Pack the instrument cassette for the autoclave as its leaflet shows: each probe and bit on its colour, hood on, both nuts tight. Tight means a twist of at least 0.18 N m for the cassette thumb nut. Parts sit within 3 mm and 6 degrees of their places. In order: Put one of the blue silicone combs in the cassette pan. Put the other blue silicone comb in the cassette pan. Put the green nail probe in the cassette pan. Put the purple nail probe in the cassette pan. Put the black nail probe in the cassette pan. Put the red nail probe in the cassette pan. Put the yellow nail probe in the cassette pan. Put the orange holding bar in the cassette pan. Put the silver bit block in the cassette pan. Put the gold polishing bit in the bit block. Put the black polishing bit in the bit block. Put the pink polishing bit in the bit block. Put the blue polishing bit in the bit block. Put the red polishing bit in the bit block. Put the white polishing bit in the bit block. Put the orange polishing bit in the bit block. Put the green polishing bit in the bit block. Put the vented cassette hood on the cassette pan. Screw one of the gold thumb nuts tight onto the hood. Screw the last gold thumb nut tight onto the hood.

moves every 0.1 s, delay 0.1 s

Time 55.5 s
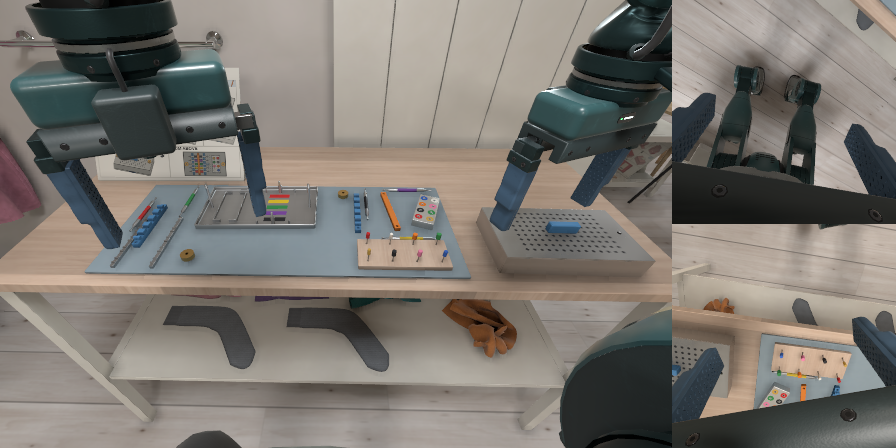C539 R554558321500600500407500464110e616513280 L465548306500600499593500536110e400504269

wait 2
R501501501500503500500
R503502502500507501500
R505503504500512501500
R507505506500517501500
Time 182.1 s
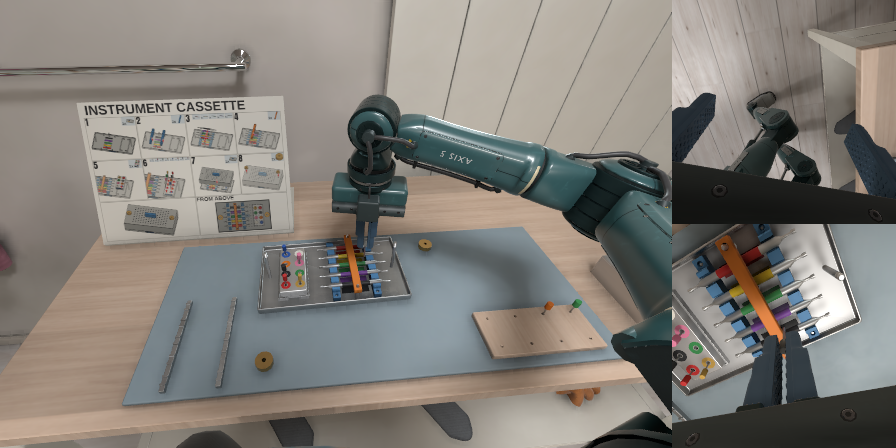C539 R503599354501600500600499494006e569557330 L375588255500600500530500595110e372548181

R446500520501488501500
R452504517501491501500
R467511512501494501500
R482514508501496501500
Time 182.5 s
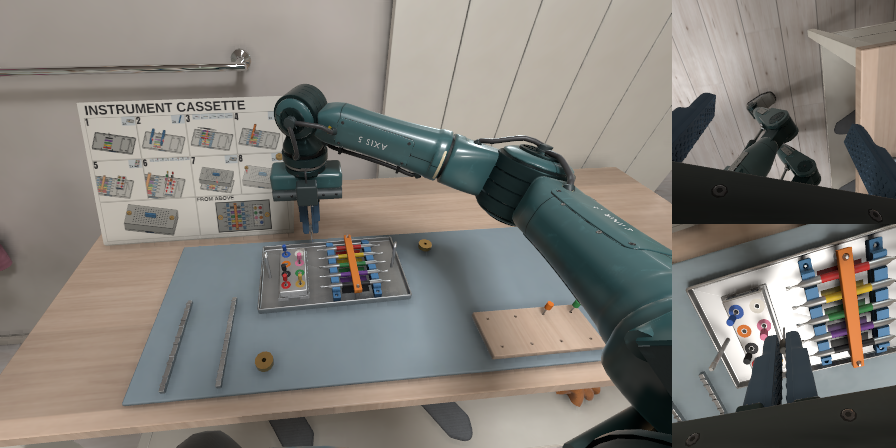C539 R480599361501600501599499510006e548555333 L375588255500600500530500595110e372548181

R493510505
hold
hold
hold
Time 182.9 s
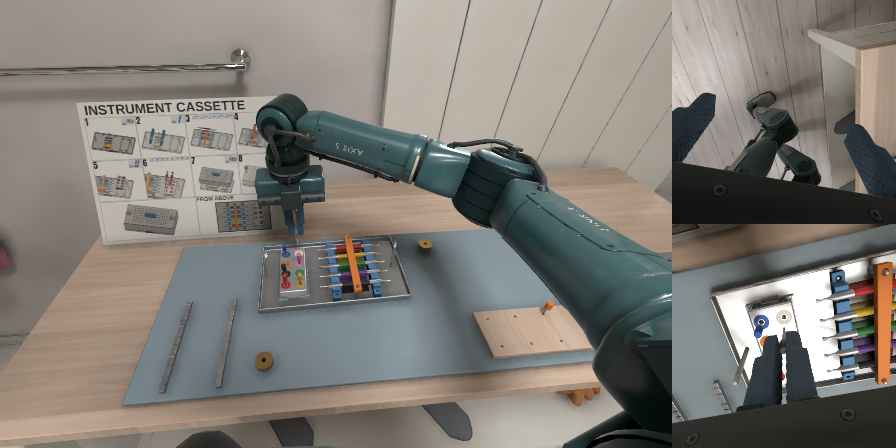C539 R477602363500600501599500513006e546556333 L375588255500600500530500595110e372548181

R500512500499500500500
R500522501
R501519501
R500510500
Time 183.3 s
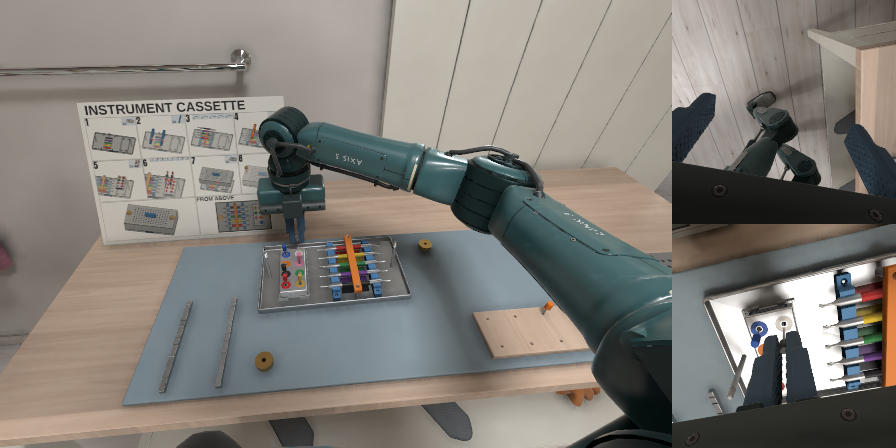C539 R477609363500600500599500513006e546559332 L375588255500600500530500595110e372548181

R500511500
R500515500
R500510500
R500503500
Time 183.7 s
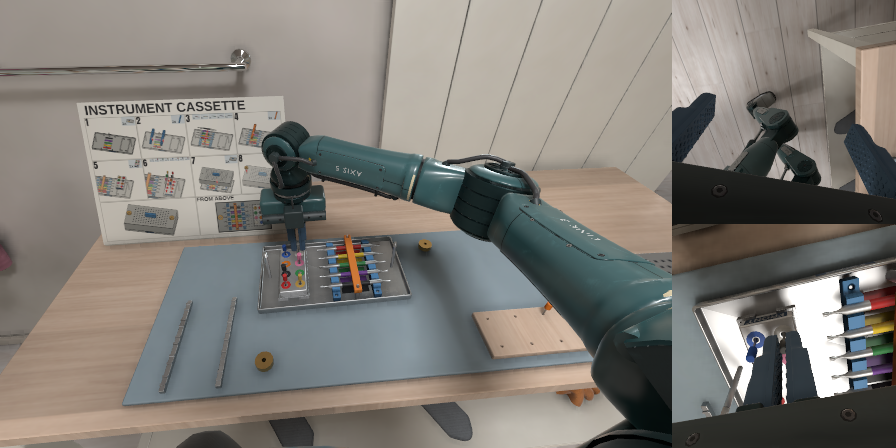C539 R477613363500600501599500513006e546561332 L375588255500600500530500595110e372548181

hold
hold
R500502500499500500510
R500502500499500500506
hold
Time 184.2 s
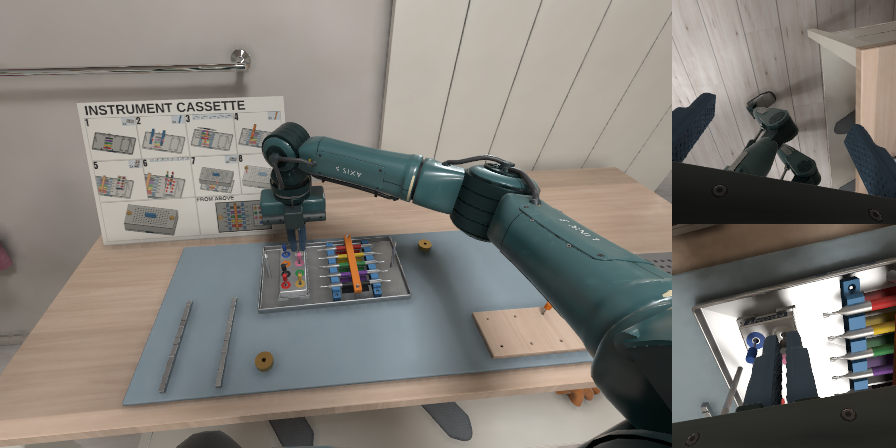C539 R477614363500600500599500513014e546561332 L375588255500600500530500595110e372548181

hold
R500495500
R500488500
R508481498500502500510
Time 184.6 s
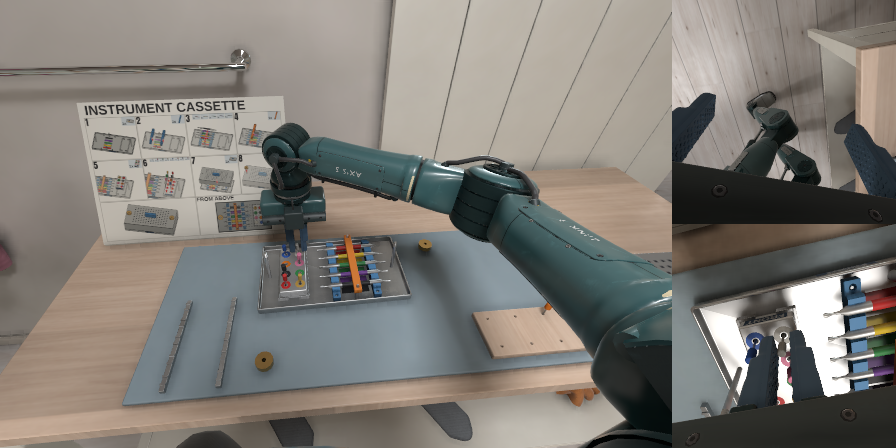C539 R477612363500600500599500513012e546560332 L375588255500600500530500595110e372548181

R522478493500504500500
R539482488500507500500
R553488484500509500500
R562494481500511500500
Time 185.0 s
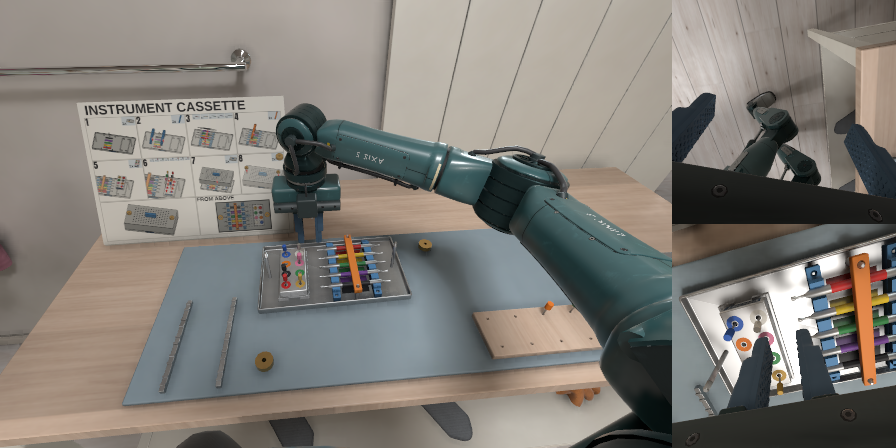C539 R489604359500600500600500505022e562558331 L375588255500600500530500595110e372548181

R566497479499513500500
R566498479499515500500
R566498480499516499500
R566499480499516499500
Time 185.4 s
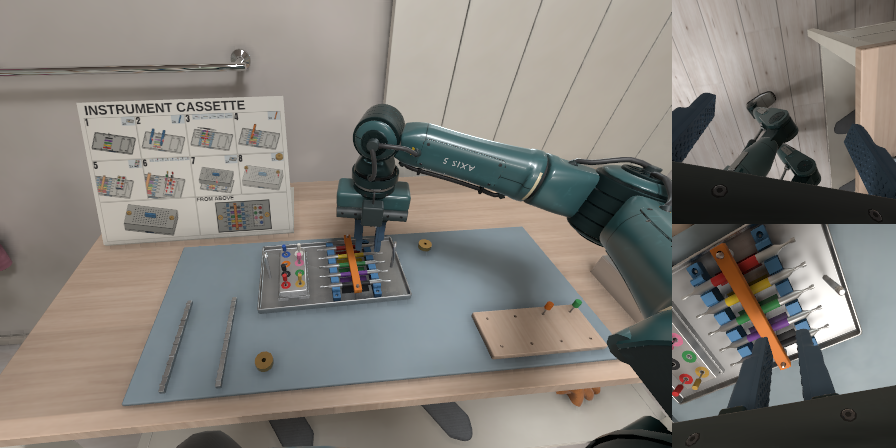C539 R518602351500600501599501485022e590557321 L375588255500600500530500595110e372548181

R566499479499515500500
R566498479500516500500
R566498479500516500500
R565498480499514500500
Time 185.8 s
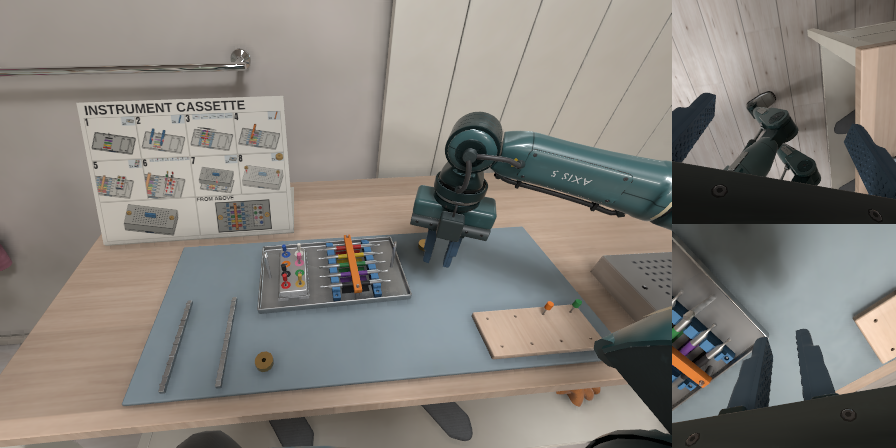C539 R546602342500600501592501461022e613549299 L375588255500600500530500595110e372548181

R566498480499514500500
R562501481499512499500
R558505482500510499500
R547509486500508500500e508481460
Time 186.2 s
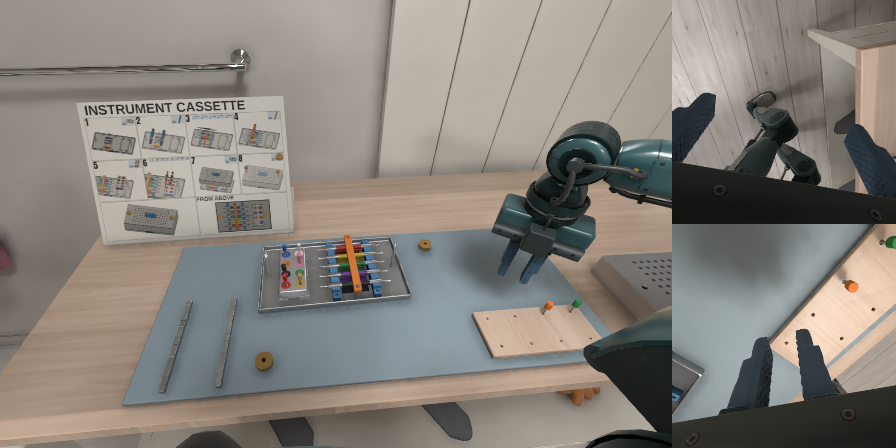C539 R574602334500600500583500444022e624535275 L375588255500600500530500595110e372548181

R531514490500505500500
R515513495500503500500
hold
R501501500
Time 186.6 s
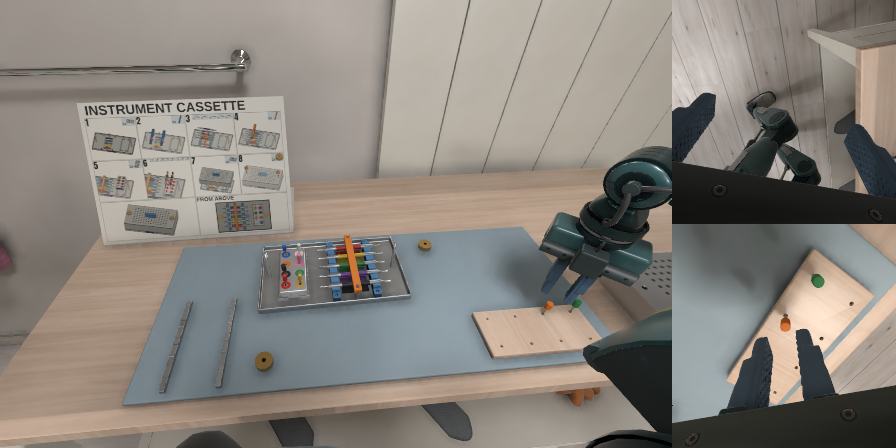C539 R586607330499600500579500438022e625532268 L375588255500600500530500595110e372548181

hold
hold
R500510501
R500519501
R500521500500500499500
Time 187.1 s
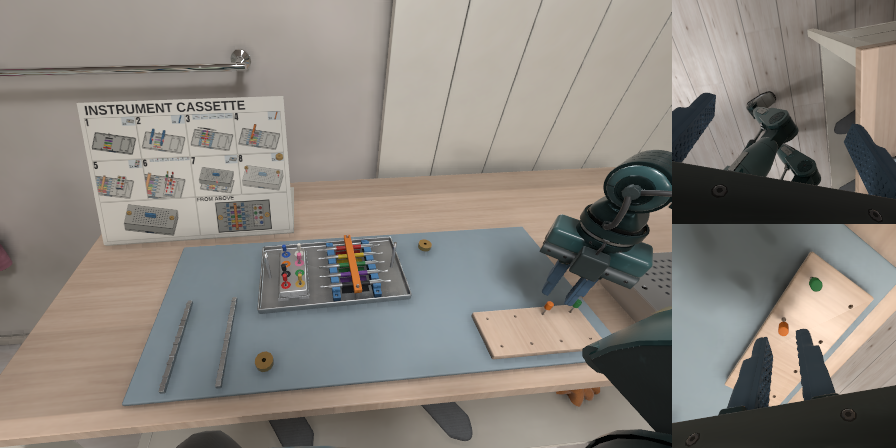C539 R586610330500600500579500438022e624533270 L375588255500600500530500595110e372548181

R500517500500500499478
R500509500
hold
hold
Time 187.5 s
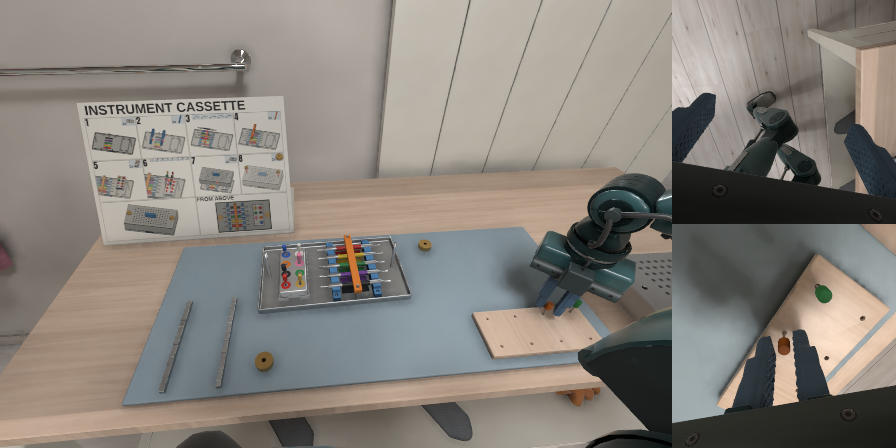C539 R586615330500600500579500438009e624533271 L375588255500600500530500595110e372548181

R500500500
hold
R500499500
R500493500
R498486500
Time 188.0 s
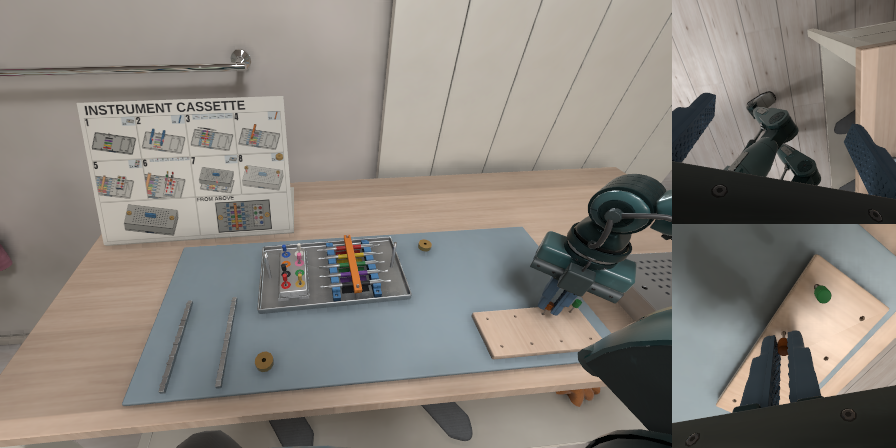C539 R586614330500600500579500438009e624533271 L375588255500600500530500595110e372548181

R489481502500498500500
R477478505500496500500
R461481510500493500500
R447487513499491500500
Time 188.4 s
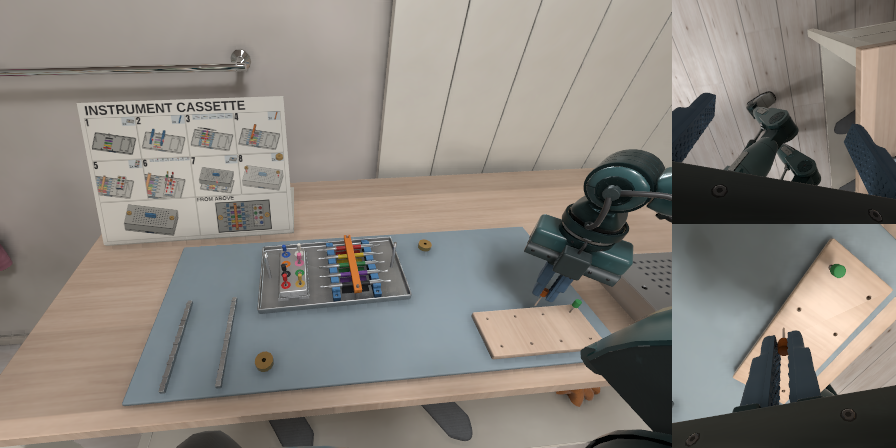C539 R576606332500600500582500443009e623536276 L375588255500600500530500595110e372548181

R440492514499490500500
R438494514500488500500
R438495514500487501500
R438495514500487501500e463523552
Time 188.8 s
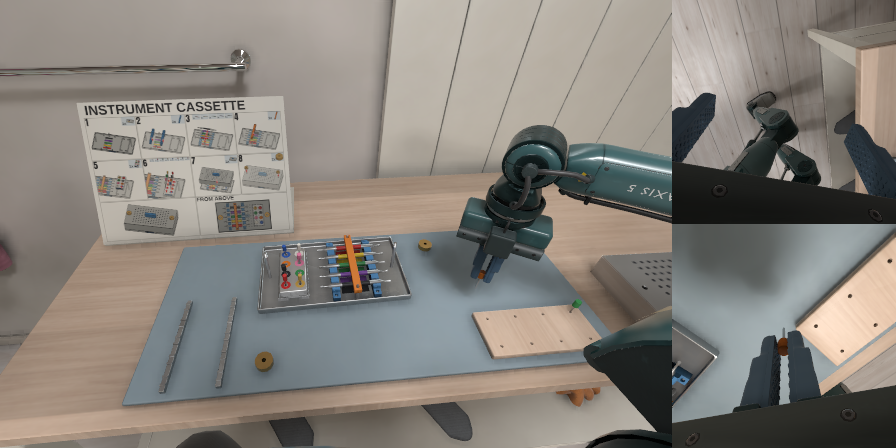C539 R549602338500600500591499459009e613549299 L375588255500600500530500595110e372548181

R438496514501486500500e457518550
R438495515501486500500
R438495514500486500500
R437495514500486500500
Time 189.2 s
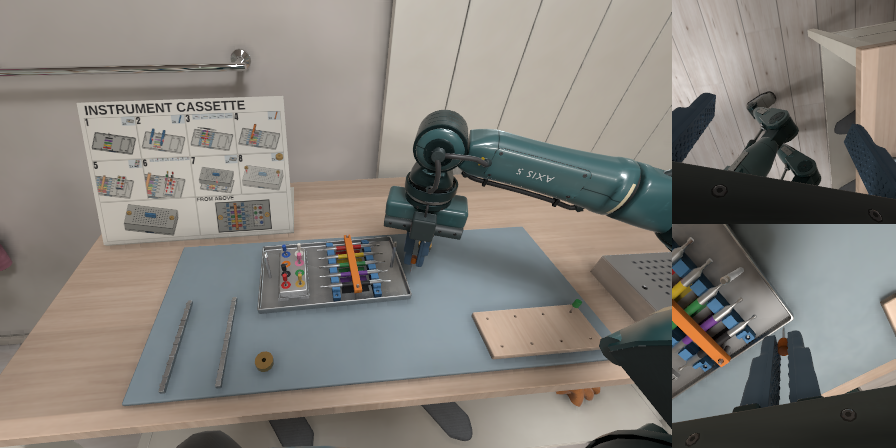C539 R522600344501600500598499479009e592556319 L375588255500600500530500595110e372548181

R437495514501486501500
R438495514501486501500
R438496514501487501500
R439497514501489500500
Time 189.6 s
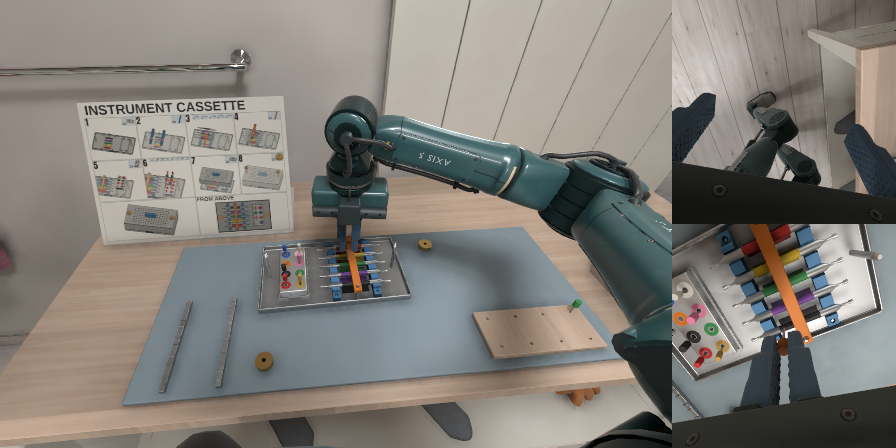C539 R495598351500600500600500499009e566558331 L375588255500600500530500595110e372548181

R444501513501491500500
R450505511501492501500
R465510508500494501500
R480514506500497501500
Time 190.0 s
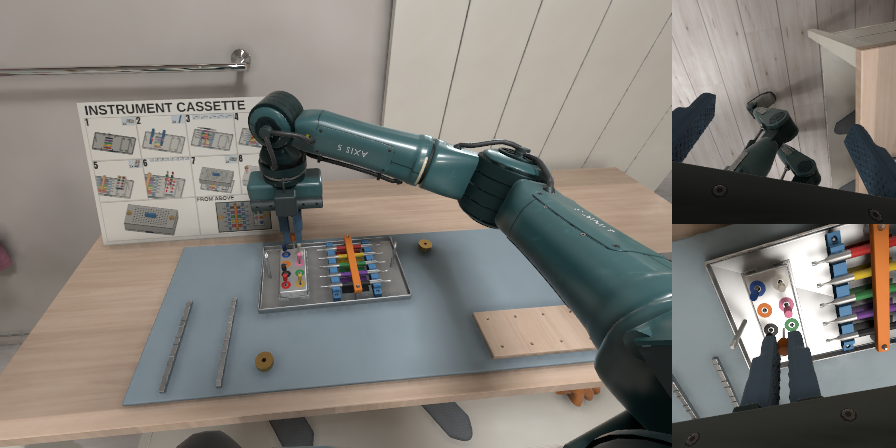C539 R474600355501600501599499511009e544557333 L375588255500600500530500595110e373548181

R492510503501499501500
R498504501
hold
hold
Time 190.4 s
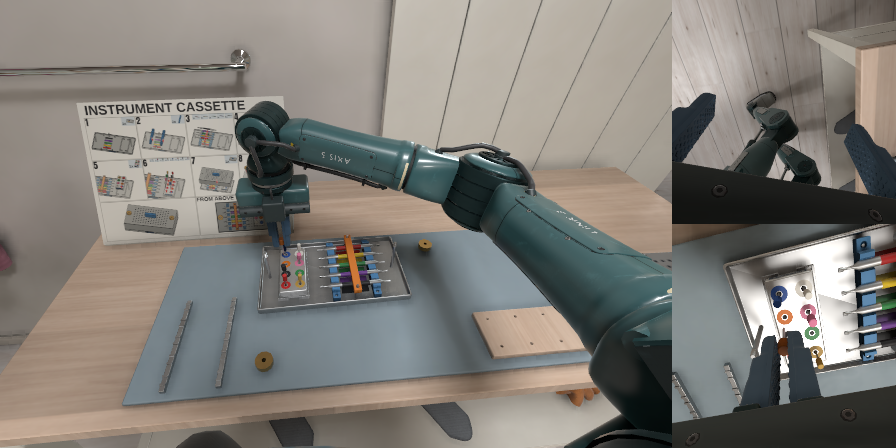C539 R471603356500600501599500512009e543557333 L375588255500600500530500595110e372548181

R501511501498500500500
R501521501
R501518501498500500500
R500511501
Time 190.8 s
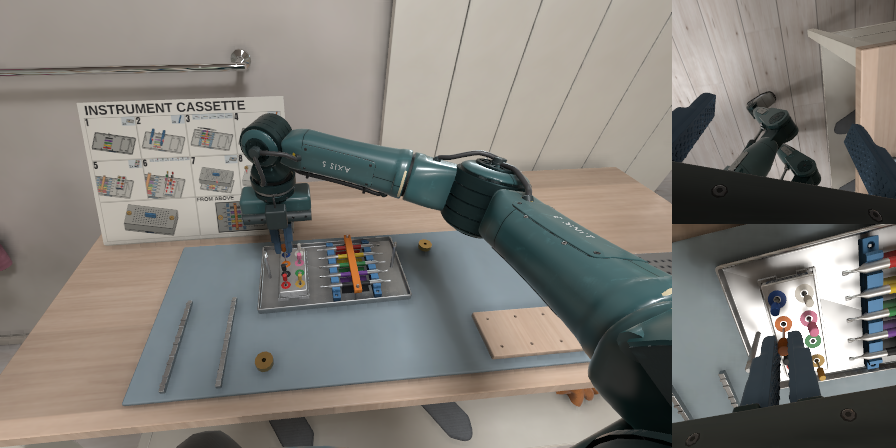C539 R472609356500600499599500512009e542560332 L375588255500600500530500595110e372548181

R500511500500500500500
R500514500
R500510500
hold
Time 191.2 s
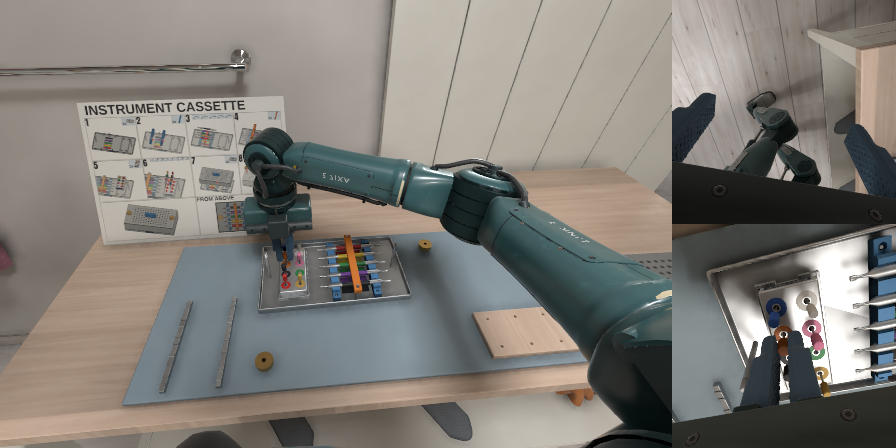C539 R472613356500600499599500512009e542562332 L375588255500600500530500595110e372548181

hold
R500502500500500500510
R500502500500500500506
hold
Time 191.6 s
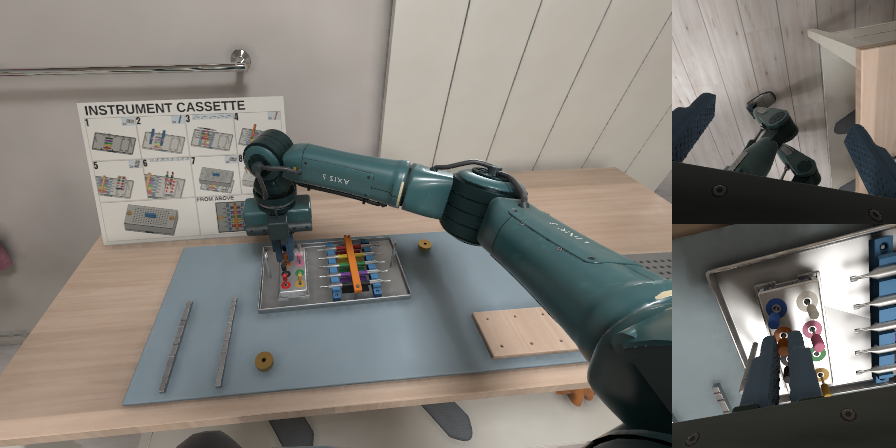C539 R472614356500600499599500512015e542562332 L375588255500600500530500595110e372548181

hold
R500495500
R500487500
R509481498500501500507
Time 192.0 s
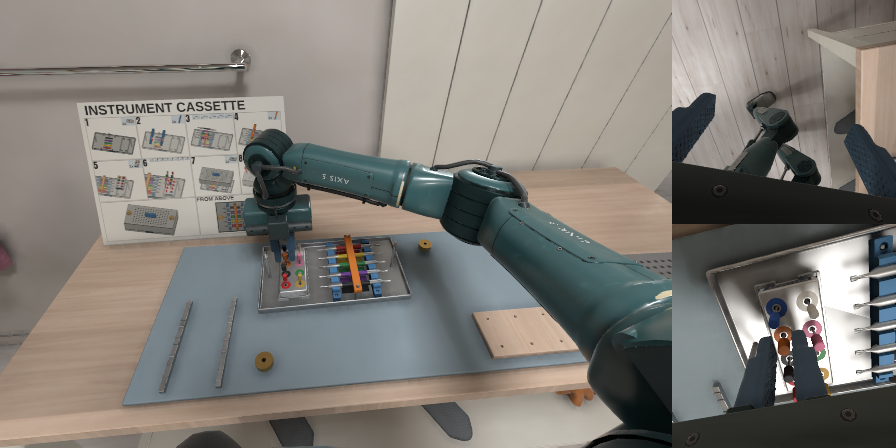C539 R472611356500600499599500512015e542561332 L375588255500600500530500595110e372548181

R523479495500503500500
R540482493500506500500
R555488490500508500500
R564494487499510500500
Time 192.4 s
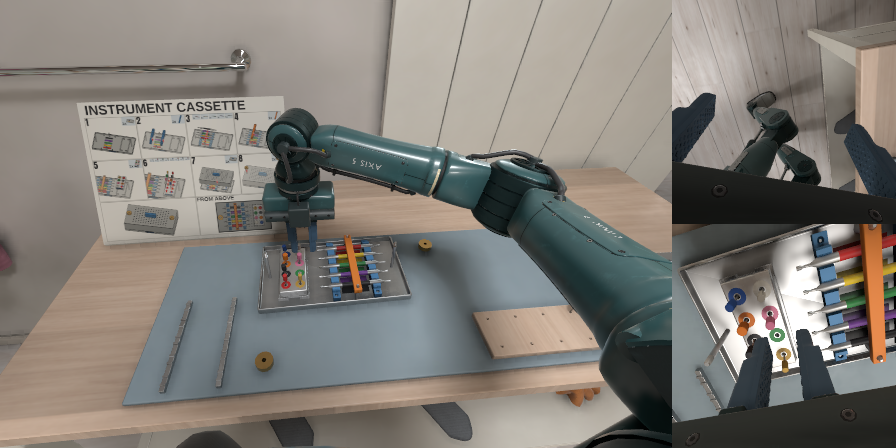C539 R488604353500600500600500504022e559559332 L375588255500600500530500595110e372548181

R567497486499511500500
R567498486500512500500
R568499486500513499500
R568499486499514499500
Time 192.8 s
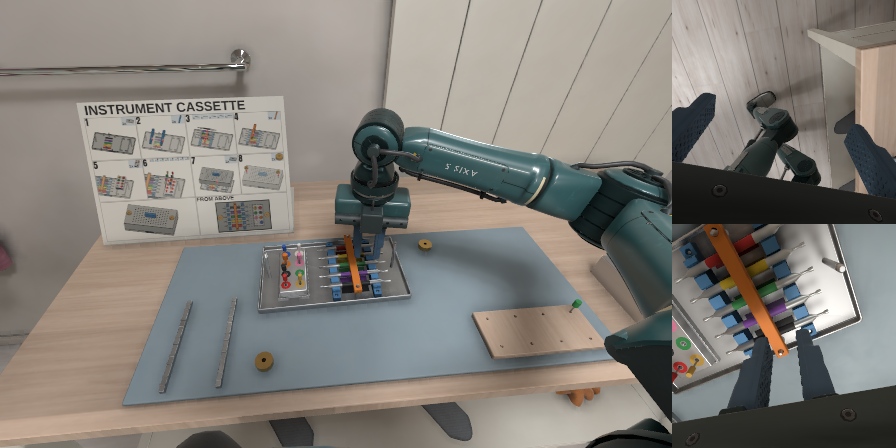C539 R517602347500600500599500486022e587558322 L375588255500600500530500595110e372548181

R568499486499514500500
R568498487499514500500
R568498487499514499500
R567498486500514499500
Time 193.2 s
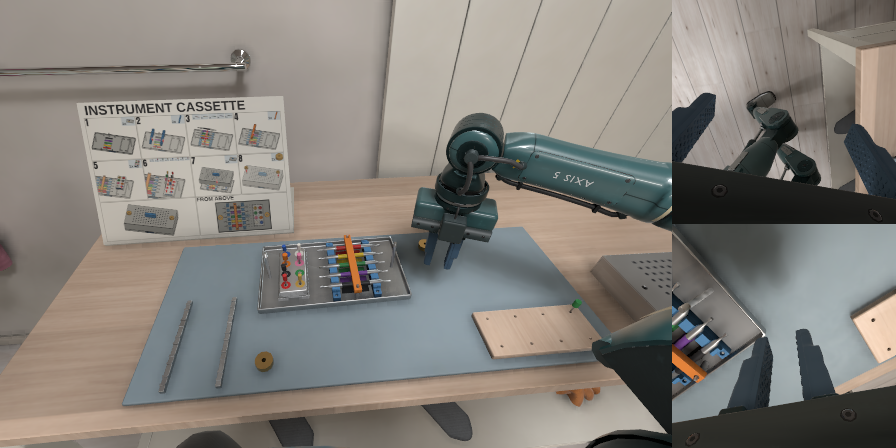C539 R547602342500600499594500466022e611550302 L375588255500600500530500595110e372548181

R567498486500514500500
R568498486500513500500
R568499487500511499500e519471445
R564501487500510499500e511476452
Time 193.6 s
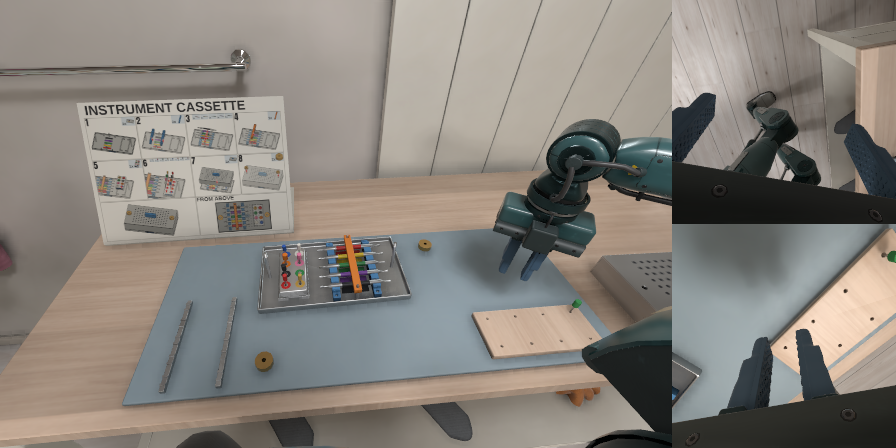C539 R576601336500600500586500448022e623537278 L375588255500600500530500595110e372548181

R560504488500509500500e506480459
R549509490500507500500e503487470
R531514494500505500500
R516514497
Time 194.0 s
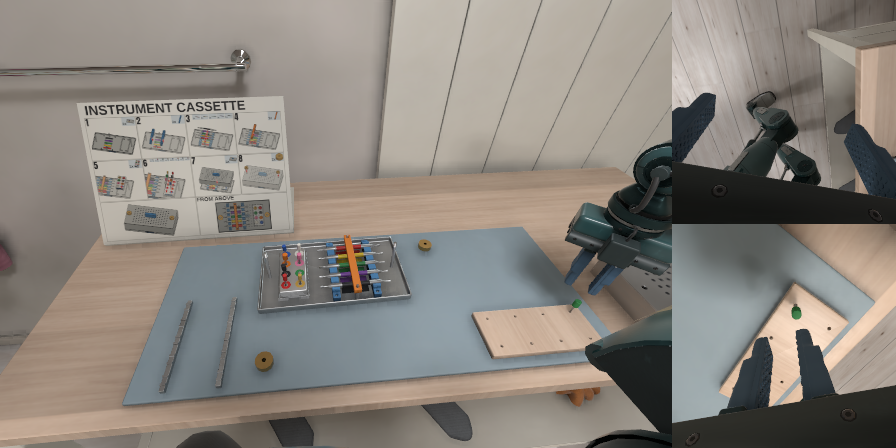C539 R597605332499600500579501439022e625531264 L375588255500600500530500595110e372548181

R506507499
R501501500500500499500
R500500500
hold
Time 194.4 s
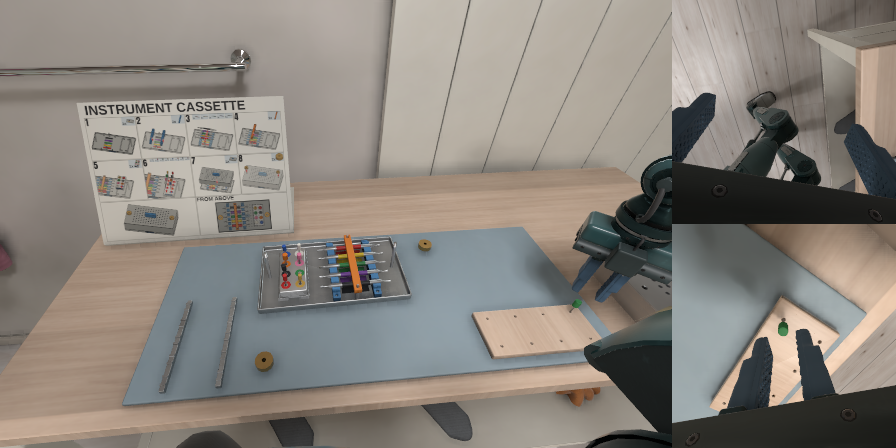C539 R598607331500600500579500439022e625531264 L375588255500600500530500595110e372548181

R499505500
R499515500
R499520500
R500519500
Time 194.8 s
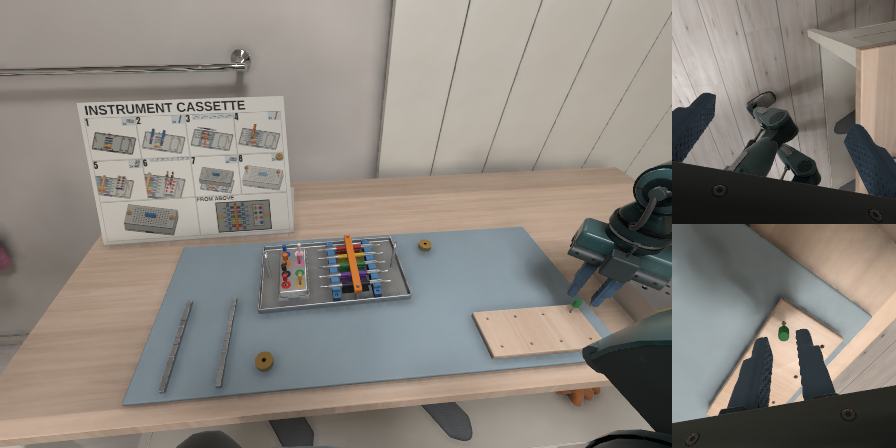C539 R598612331500600500579500439022e625531266 L375588255500600500530500595110e372548181

R500513500500500500478
R500506500
hold
hold
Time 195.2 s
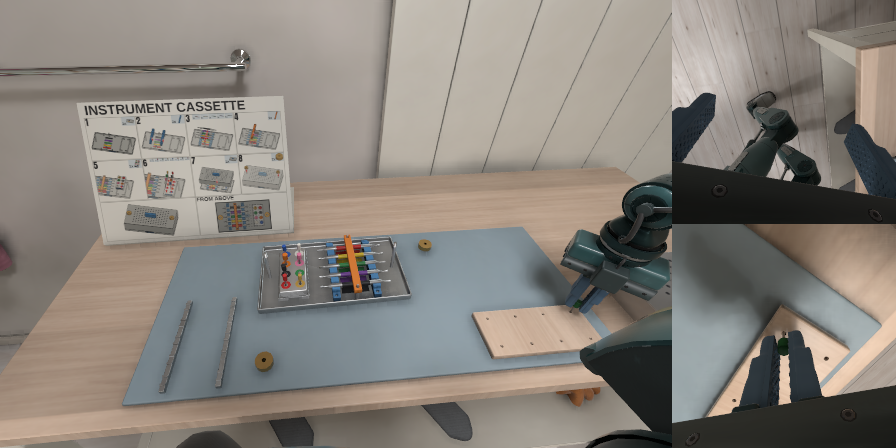C539 R598616331500600500579500439009e625532267 L375588255500600500530500595110e372548181

hold
hold
R500496500
R500489500
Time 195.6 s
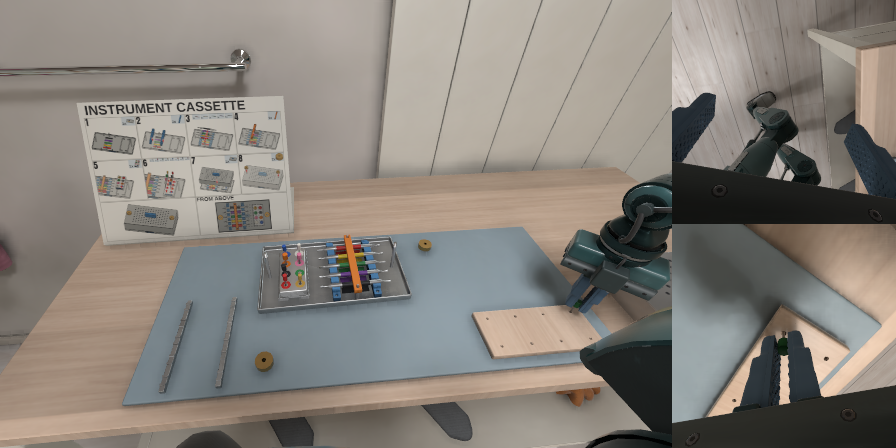C539 R598615331500600500579500439009e625531267 L375588255500600500530500595110e372548181

R493483501500499500500
R482479503500497500500
R467480506500495500500
R450484508500492500500
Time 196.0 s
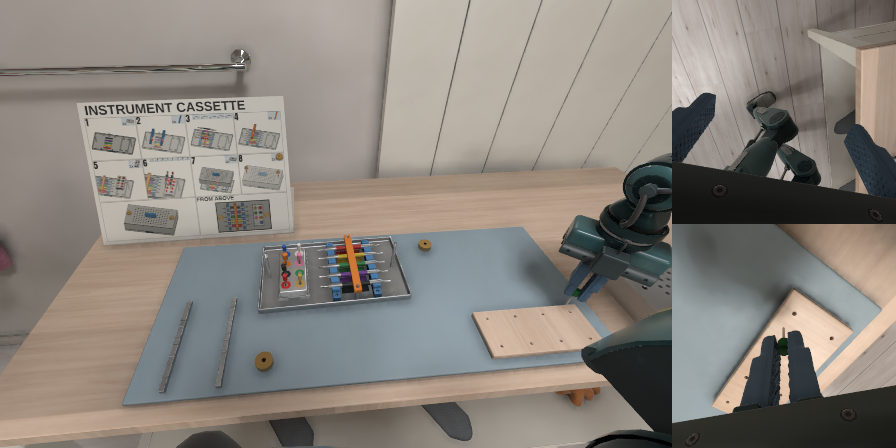C539 R590607333500600500582500442009e624532268 L375588255500600500530500595110e372548181

R440489510500490500500
R437494510500489500500
R436496510500488500500
R436495510500487500500
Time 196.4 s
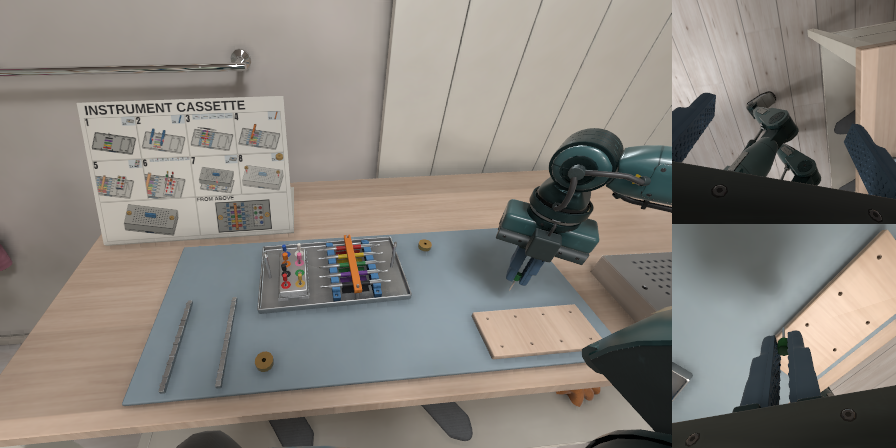C539 R563603337501600500590499456009e620542287 L375588255500600500530500595110e372548181

R435495511500486500500e470527554
R435495511500486500500e463521553
R436495510500486500500e456519550
R435496510500486501500
